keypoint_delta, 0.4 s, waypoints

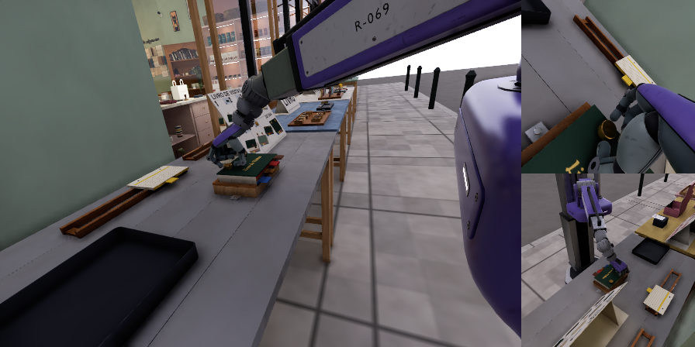R -123 245 646, 1 100 -2, -99 2 13, 15, tips 17 24 104, 17 72 105, 6 36 84, -8 31 75, -18 32 68. Base. Camera 1107, -5 39 92, 99 12 0

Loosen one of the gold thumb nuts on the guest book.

R502499498488500475509500528t501499500i500500500m500501502r500501502l500500502 B500500500
